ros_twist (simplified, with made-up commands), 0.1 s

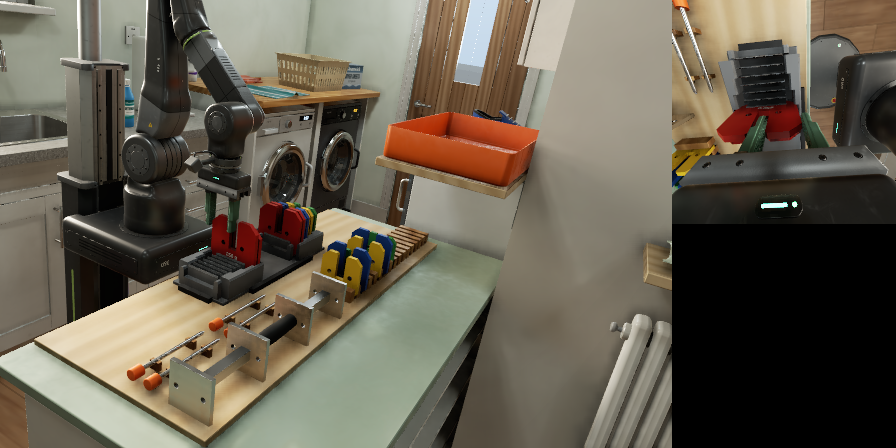R 315 -54 137, 0 0 -100, -100 1 0, 49. Base. Camera 1011 -914 573, -41 84 -35, 87 48 14

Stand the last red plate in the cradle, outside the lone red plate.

twist: {linear: {x: -0.003, y: -0.002, z: -0.069}, angular: {x: -0.01, y: 0.09, z: 0.00}}
gripper: {position: 0.059}
cmd_vel: {linear: {x: 0.000, y: 0.000}, angular: {z: 0.00}}
